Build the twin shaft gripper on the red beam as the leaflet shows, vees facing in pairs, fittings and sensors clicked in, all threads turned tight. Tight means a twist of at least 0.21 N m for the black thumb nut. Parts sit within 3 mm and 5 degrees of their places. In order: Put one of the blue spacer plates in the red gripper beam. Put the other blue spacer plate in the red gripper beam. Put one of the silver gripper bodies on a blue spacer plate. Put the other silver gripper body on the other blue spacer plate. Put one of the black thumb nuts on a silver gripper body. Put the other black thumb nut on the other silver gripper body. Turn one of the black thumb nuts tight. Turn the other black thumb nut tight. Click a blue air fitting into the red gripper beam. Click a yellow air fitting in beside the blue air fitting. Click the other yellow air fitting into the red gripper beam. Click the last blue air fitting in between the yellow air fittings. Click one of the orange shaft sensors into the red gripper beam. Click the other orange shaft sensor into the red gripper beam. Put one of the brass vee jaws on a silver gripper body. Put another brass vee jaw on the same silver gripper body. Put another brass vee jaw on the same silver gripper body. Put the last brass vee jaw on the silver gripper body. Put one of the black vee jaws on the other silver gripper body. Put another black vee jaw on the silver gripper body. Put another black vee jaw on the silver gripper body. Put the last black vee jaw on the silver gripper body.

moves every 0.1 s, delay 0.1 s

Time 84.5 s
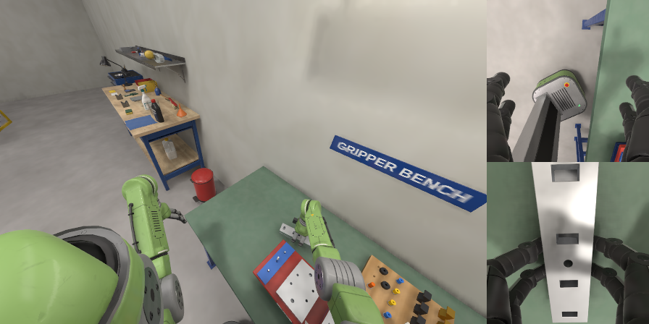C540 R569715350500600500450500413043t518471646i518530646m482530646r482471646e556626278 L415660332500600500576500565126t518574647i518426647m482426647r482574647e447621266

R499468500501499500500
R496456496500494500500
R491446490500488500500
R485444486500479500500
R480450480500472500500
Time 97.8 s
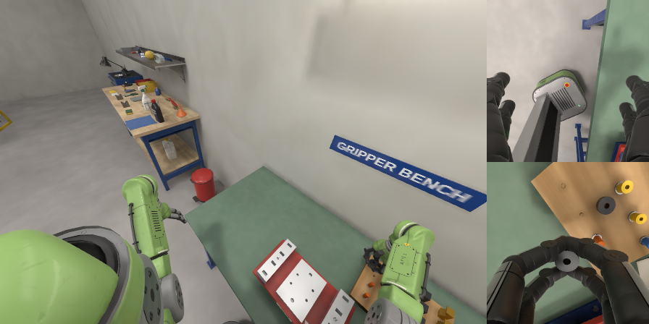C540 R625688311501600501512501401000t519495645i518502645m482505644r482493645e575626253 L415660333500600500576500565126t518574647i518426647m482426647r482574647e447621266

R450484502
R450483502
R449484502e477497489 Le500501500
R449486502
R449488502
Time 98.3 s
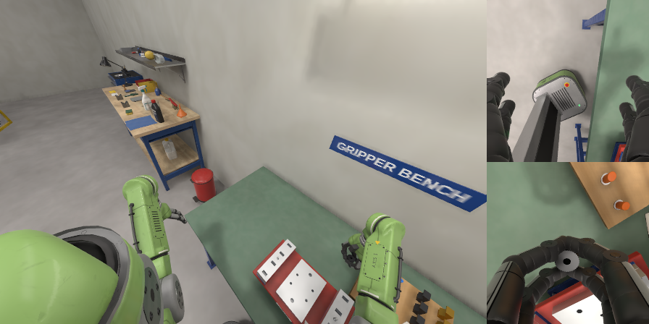C540 R601681312501600501512501401000t519495645i518502645m482505644r482493645e560628246 L415661333500600500576500565126t518574647i518426647m482426647r482574647e447622266

R448490502
R448489502
R449489501
R449490501
R448491502
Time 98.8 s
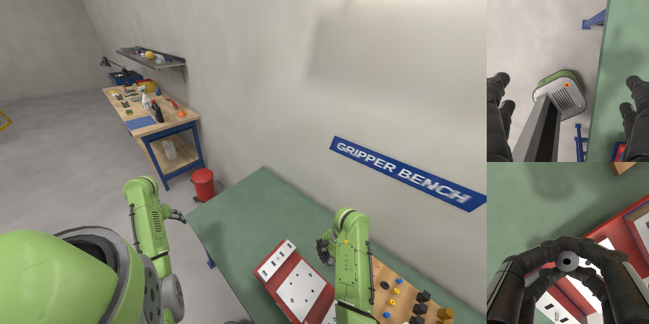C540 R570675313501600501512500401000t519495645i518502645m482505644r482493645e551628240 L415661333500600500576500565126t518574647i518426647m482426647r482574647e447622267

R448492502
R448493502
R448496501
R448499501
R452507501
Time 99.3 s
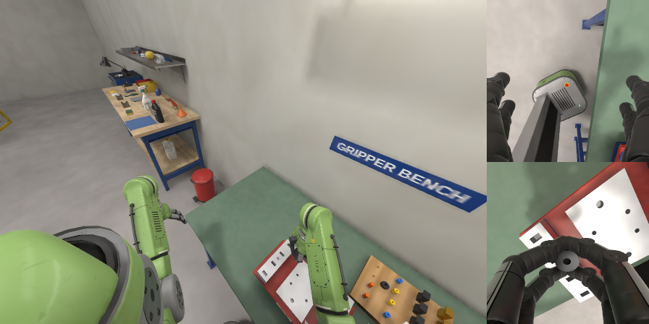C540 R542673315501600500512500401000t519495645i518501645m482505644r482493645e546628240 L415661333500600500576500565126t518574647i518426647m482426647r482574647e447622267

R458514501
R473520501
R489522500
R498514499
hold
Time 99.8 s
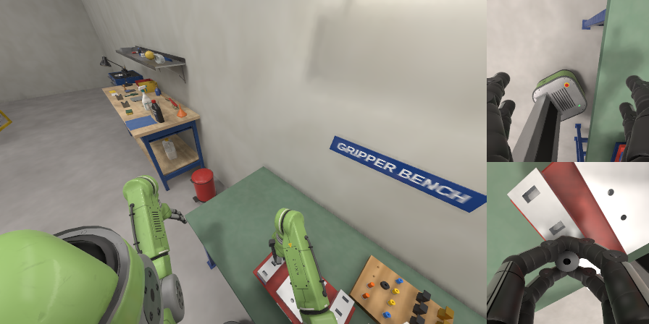C540 R533682315501600500512500401000t519495645i518501645m482505644r482493645e544633240 L416661333500600500576500565126t518574647i518426647m482426647r482574647e448622266

R501500499
Rt499507496i500487493m500489495r500513494
Rt499508496i500486493m500488495r500514494
R501501498500500501500i500487493m500489495r500513494
R502503498
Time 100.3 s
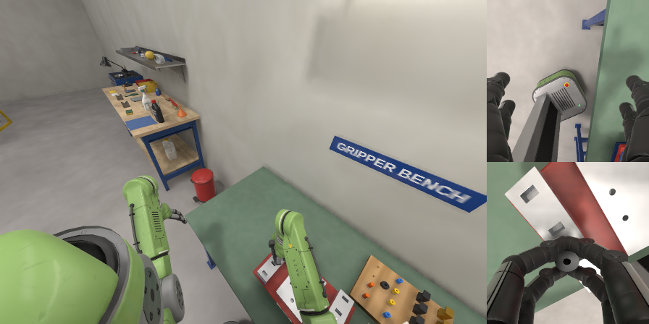C540 R533682315500600500512500401000t519495645i518501645m482505644r482493645e544633240 L416661333500600500576500565126t518574647i518426647m482426647r482574647e447622267

R502504498
R501504499
R500504499
R500503499
R500503499
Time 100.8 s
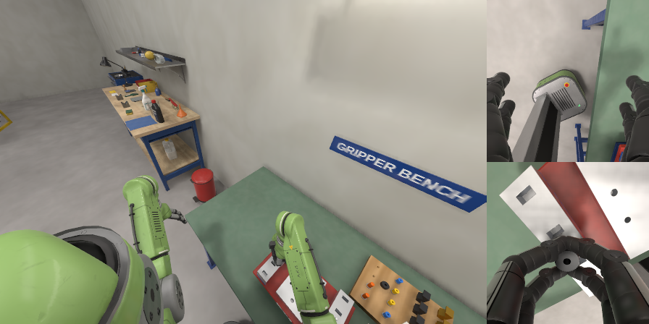C540 R533685315500600500512500401000t519495645i518502645m482506644r482493645e544634240 L415661333500600500576500565126t518574647i518426647m482426647r482574647e447622267

R500504499i500485492m500488494r500515493
R500504499t499509496i500484492m500487494r500516493
R500504499
Rt499508497i500486493m500488495r500513494
R500499499t499510495i500483490m500485492r500516492
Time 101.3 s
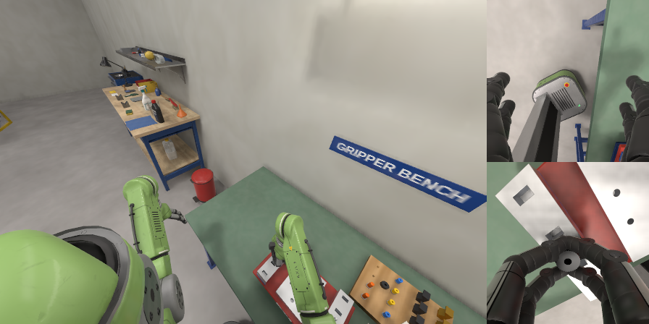C540 R533686316500600500512500401000t519496645i518502646m482506645r482494645e544635240 L415661333500600500576500565126t518574647i518426647m482426647r482574647e447622267

Ri500482490m500484492r500517492
R500500499
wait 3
Ri500484491m500485493r500516492
Rt499501498i500494495m500494497r500507496
Rt499489501i500510500m500508501r500493500
R500497499t499482502i500519501m500515502r500485501
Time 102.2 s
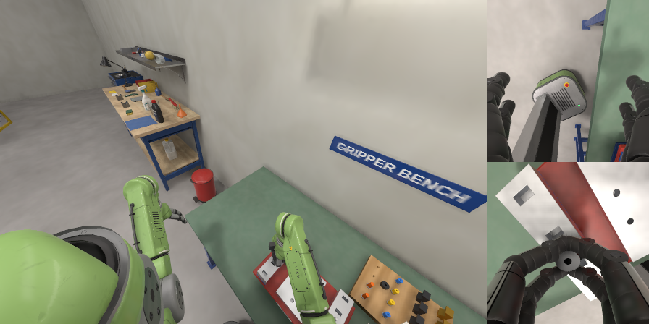C540 R533686315500600500512500401000t519492645i518504645m482508645r482491645e544635240 L415661333500600500576500565126t518574647i518426647m482426647r482574647e447622267

R500487499t500481503i500522502m500517502r500484502
R502476499t500488501i500521501m500516501r500486501
R510467502t500497500i500509500m500507500r500494500
R520464507i500501500m500501500r500499500
R532475512m500498500
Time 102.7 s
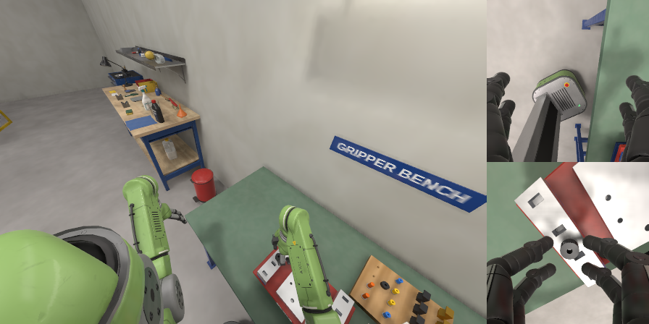C540 R537673317500600501512501401032t518477647i518525646m482524646r482477646e545629242 L416661333500600500576500565126t518574647i518426647m482426647r482574647e448622267

R540489516
R539501515i500498500
R531505512
R517504506
hold
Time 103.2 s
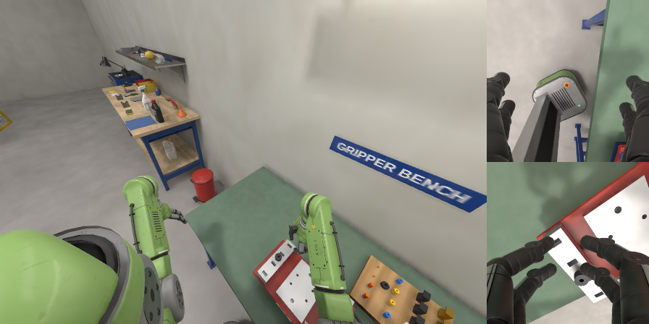C540 R554672324499600500512500401028t518478647i518522646m482522646r482478647e548627249 L415661332500600500576500565126t518574647i518426647m482426647r482574647e447622266

hold
hold
B500499499
R501500499 B498492495
B496480487
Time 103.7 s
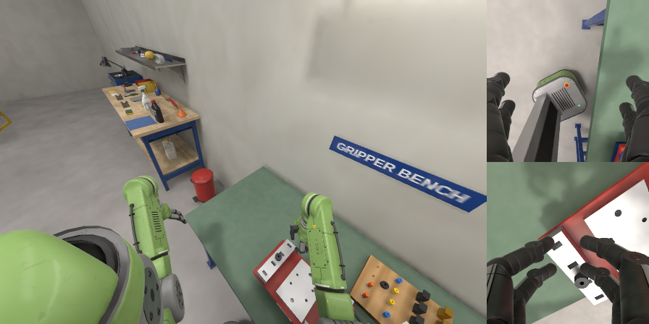C540 R555672323500600500512500401028t518478647i518522646m482522646r482478647e549627249 L416661332500600500576500565126t518574647i518426647m482426647r482574647e448622266

B493466478
B490455471
B488448466
B487445464
B487446465
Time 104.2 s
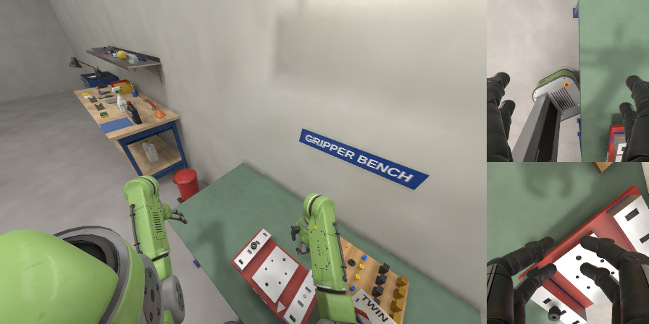C540 R554672324499600500512500401028t518478647i518522646m482522646r482478647e544627251 L415660332499600500576500565126t518574647i518426647m482426647r482574647e443622267

B489451468
B491461474
B494474483
B497488492
hold
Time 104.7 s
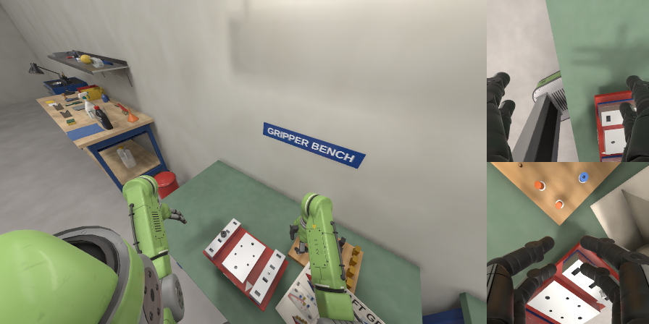C540 R552672325499600500512500401028t518478647i518522646m482522646r482478647e546627251 L414660333499600500576500565126t518574647i518426647m482426647r482574647e445622268

hold
hold
hold
hold
hold
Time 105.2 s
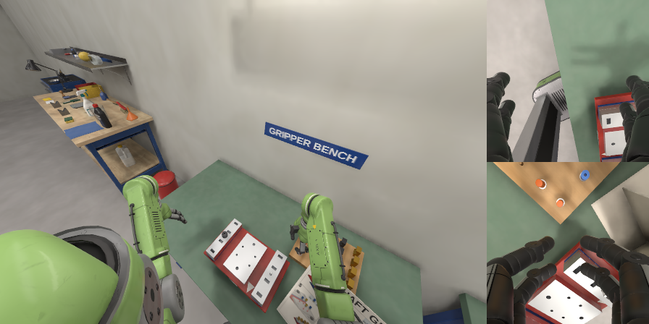C540 R554672324500600500512500401028t518478647i518522646m482522646r482478647e549627249 L416661332500600500576500565126t518574647i518426647m482426647r482574647e448622266

hold
hold
hold
R509502505500496500500
R520504511500491500500
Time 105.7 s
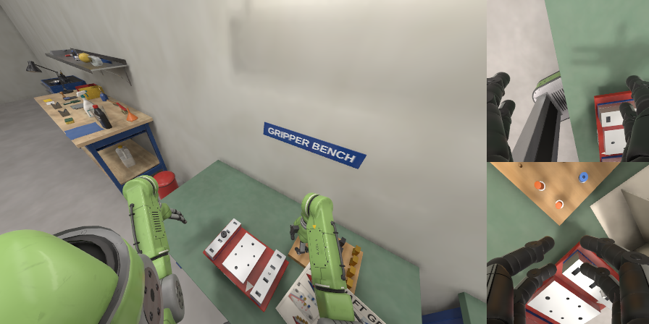C540 R557673325500600500516500401028t518478647i518522646m482522646r482478647e549627250 L416661333500600500576500565126t518574647i518426647m482426647r482574647e448622266

R530507516500482500500
R536508519501473500500
R539509520501469500500
R539510520501468499500
R537514520501467499500
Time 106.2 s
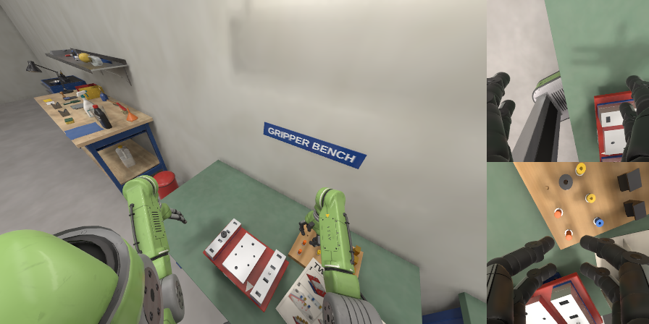C540 R574678335500600499558499419028t518478647i518522646m482522646r482478647e556623261 L415661333500600500576500565126t518574647i518426647m482426647r482574647e447622266

R535518519501467500500
R530525516502470500500
R524532513502475499500
R514533507501485499500
R506528502
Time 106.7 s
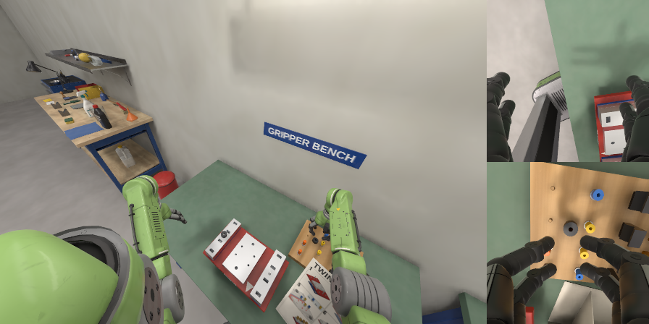C540 R588694343500600498589500455028t518478647i518522646m482522646r482478647e563621271 L415661332500600500576500565126t518574647i518426647m482426647r482574647e447622266

R502517499
hold
hold
R499500499501500500500
hold
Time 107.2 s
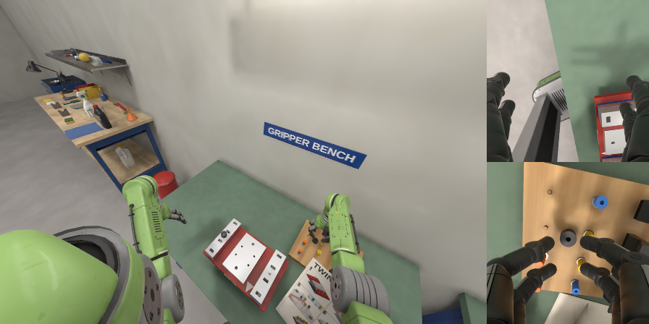C540 R588697344500600500589500455028t518478647i518522646m482522646r482478647e564622272 L415661332500600500576500565126t518574647i518426647m482426647r482574647e447622266

R500502499t500503500i500498500m500497500r500503500 L502500499500498500500t500497500i500503500m500503500r500497500
R501512499t500505500i500496500m500495500r500505500 L511500500500491500500t500492500i500509500m500509500r500491500
R501523499t500505500i500496500r500505500 L521500501500481500500t500488500i500512500m500512500r500488500e505501495
R501528499t500505500i500496500m500495500r500505500e501503503 L523500502500472500500t500489500i500511500m500511500r500489500e505501496
R501526499t500505500i500496500m500495500r500505500e501500503 L520500501500466500500t500492500i500511500m500511500r500489500e504501498
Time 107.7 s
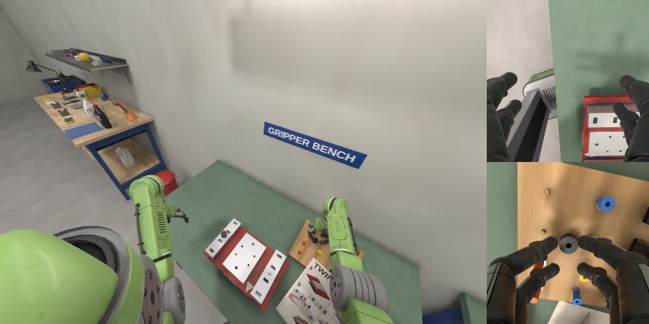C540 R589705344500600500589500455019t518483647i518518646m482518647r482483647e564623273 L422660333499600500556500583109t518562647i518438647m482438647r482562647e449622265

R500518499t500505500i500496500m500495500r500505500e501499503 L517500500500463499500t500494500i500511500m500511500r500489500e503501498
R500511499t500505500i500496500m500495500r500505500 L515500500501462499500t500495500i500511500m500511500r500489500
R500505499t500505500i500496500m500495500r500505500 L514500501501462500500t500495500i500511500m500511500r500489500e502500498
R500501499501501500500t500505500i500496500m500495500r500505500e500502500 L514501501500462500500t500493500i500511500m500511500r500489500e502496499
R500499499t500505500i500496500m500495500r500505500e500503499 L515501501500463499500t500492500i500511500m500511500r500489500e502498499
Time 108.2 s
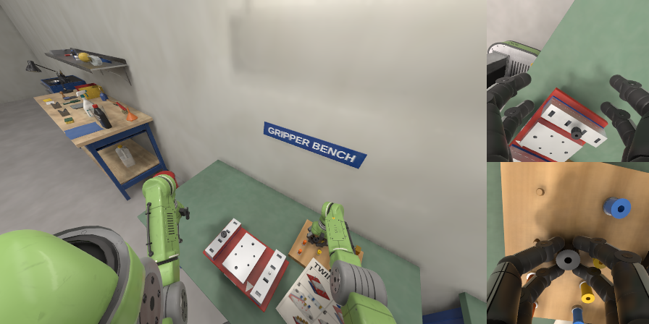C540 R589711344500600500589500455006t518491647i518513646m482511647r482489647e565624274 L431661334499600500489500599084t518553647i518453647m482453647r482547647e450623263

R500500498500500500500t500505500i500496500m500495500r500505500e500502500 L515501500500463499500t500491500i500512500m500512500r500488500e502500499
Ri500495500m500494500r500505500e500500501 L515499501500463500500t500491500i500512500m500512500r500488500e502500500
Rt500503498i500496498m500495497r500505497 L515500501500463500500t500491500i500505500m500505500r500495500e502501500
R500499499t500509495i500488494m500486493r500514493 L515500501500462500500t500492500i500505500m500505500r500495500e502501500
R500497499t500514492i500480489m500479488r500521488 L515500500500462499500t500490500i500503500m500503500r500497500e502501500
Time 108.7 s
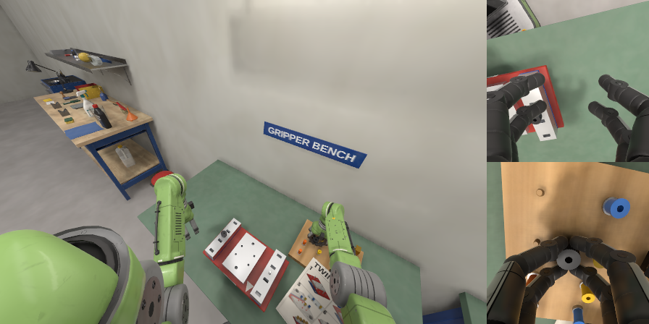C540 R589711344500600500589500455000t519494646i518509646m482507646r482493646e565624274 L439661335499600500427499568058t518540647i518466647m482466647r482534647e451622263

R500494499t500515492i500479489m500478488r500522488 L515500500501463499500t500498499i500506499m500506499r500494499e501500500
R499490498500499500500 L515500501501462500500t500493498i500514497m500514497r500486497e501501501
R495479496e500498500 L515501500500462500500t500496500i500501500m500501500r500499500e501501502
R489469492500497500500t499513493e491504485 L515502500500463499500t500494499i500504499m500504499r500496499
R479463486501491500500 L514501501500463499500t500499501i500493501m500493501r500507501
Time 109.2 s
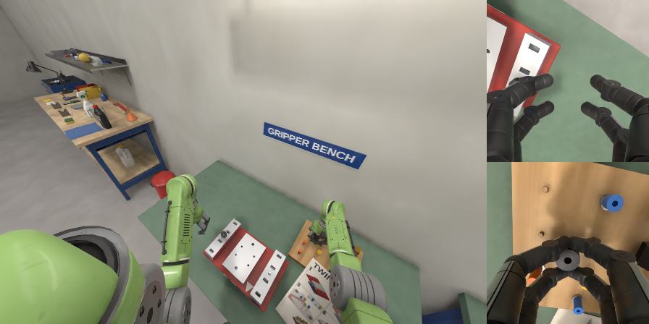C540 R586703342500600500590500457000t519496645i518507645m482503644r482497645e562625270 L447663336499600500400499505042t518531646i518474646m482474646r482526646e452625262

R469463479500485500500 L514501500500462499500
R463466476499480500500 L514501500501462500500
R460471473499477500500 L514503500500463500500
R458474473499476500500 L515504501500463499500
R457477473499475501500 L515504501500463499500
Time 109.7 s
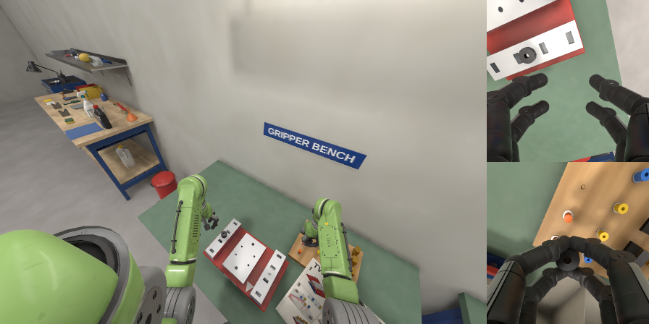C540 R565685329501600502600499496000t519497645i518507645m482503644r482497645e552627253 L456665337500600500426500433046t518531647i518469646m482469646r482531646e453630265

R457479472498475501500 L514504501500463500500
R456480471498476501500 L514505501500462500500
R455481470499476500500 L513505500501462500500
R455483470499475500500 L513507500501463500500
R454486470499475501500 L514511500501464499500
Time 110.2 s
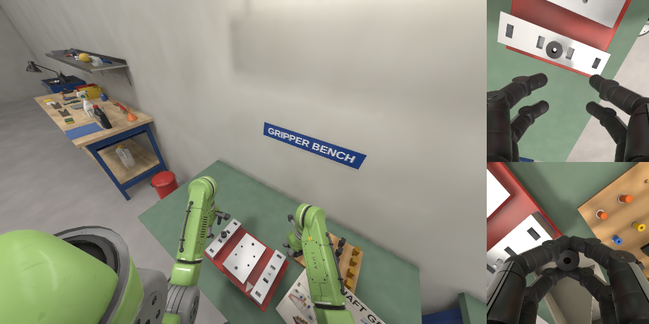C540 R543676315501600501593499537000t519497645i518507645m482503644r482496645e546624238 L463668338499600500481500402046t518531647i518469646m482469646r482531646e455633267

R454490470499477501500 L515516501500466499500
R457501472499482501500 L513524501500477500500
R462512475499488501500 L508528500500489500500
R476520483499494501500 L504519500
R489523492 L501506499501499499500
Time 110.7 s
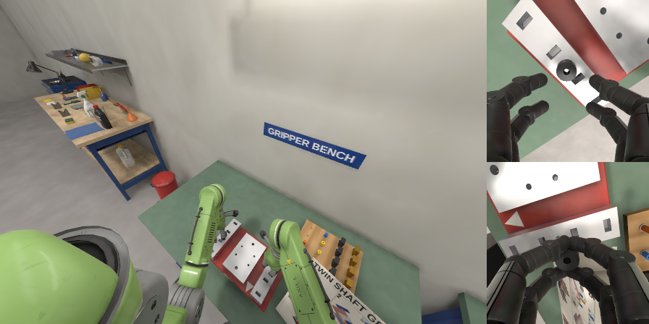C540 R523678302500600500579500562000t519497645i518507645m482502644r482496645e544625228 L469680339499600499516499401046t518531647i518469646m482469646r482531646e456643268

R497515497 L500500498
hold
hold
hold
R500500499
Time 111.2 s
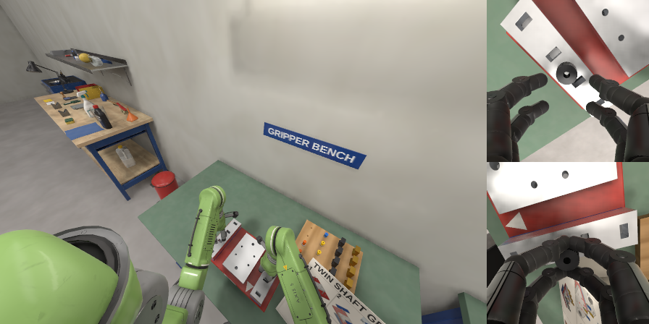C540 R522682302499600500579500562000t519497645i518507645m482502644r482496645e544627228 L468680339500600500517500401046t518531647i518469646m482469646r482531646e455643267

R500501499
R500502499500500499500
R500503498
R500504498
R500504499
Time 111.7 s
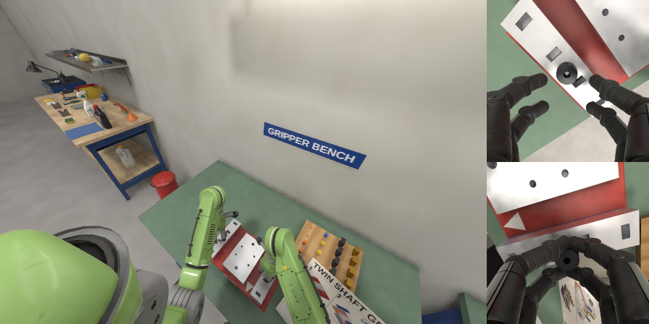C540 R522684301500600500579500562000t519497645i518507645m482502644r482496645e544628228 L468680339500600500517500401046t518531647i518469646m482469646r482531646e455643267

R500503499
R500503499
R500504499
R500504499
R500503499
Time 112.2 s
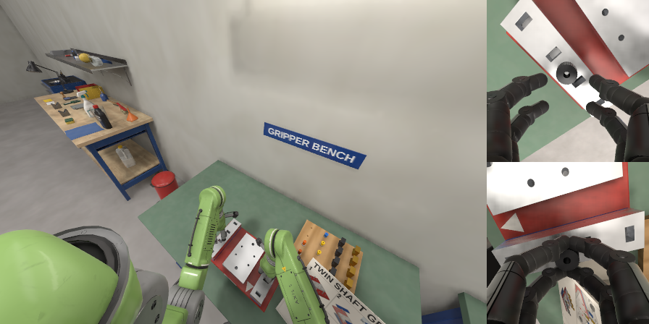C540 R522687302500600500579500562000t519497645i518507645m482502644r482496645e544628228 L468680339500600500517500401046t518531647i518469646m482469646r482531646e455643267

hold
Ri500480490
hold
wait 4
R500499499500524500500 L500506500t500498500i500501500m500501500r500499500
R500499499500547500500t499520488i500470482m500473482r500529480 L500512500t500493500i500507500m500507500r500493500
